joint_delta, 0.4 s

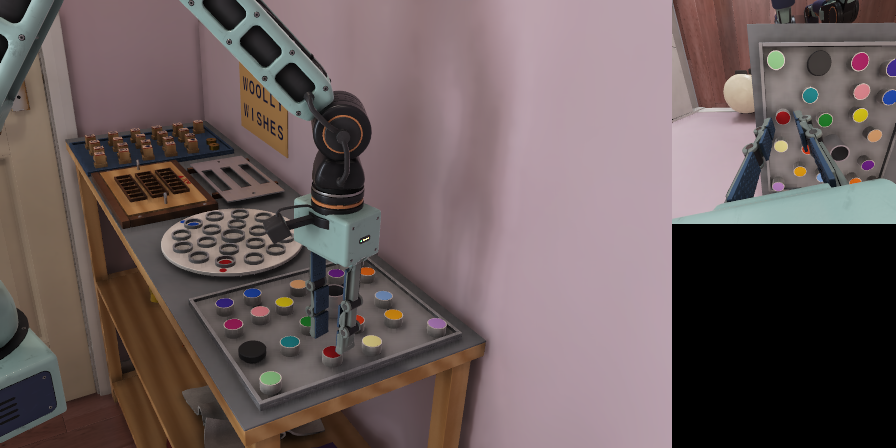R joints 12 26 -21 113 13 44 -41, 413 -216 60, -1 1 -100, 0 100 1, 36. Torso joints 336. Camera -102 -724 568, 64 63 -44, 71 -70 3

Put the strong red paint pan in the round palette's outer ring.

R506510504502506486493500
